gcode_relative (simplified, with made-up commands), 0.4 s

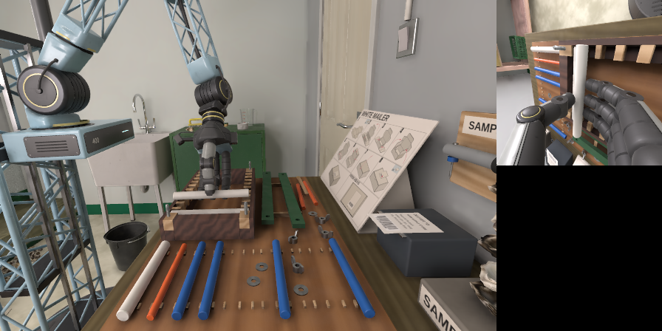R 520 -220 101, -3 -59 -81, 6 80 -59, 14, tips 0 -19 175, 30 18 178, 0 18 178, -30 18 178. Camera 596 -820 322, 3 96 -27, 100 -4 -5

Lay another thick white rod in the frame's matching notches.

G91 G1 X0.1 Y0.5 Z-3.0 A0.0 B0.0 C0.0 S0.4
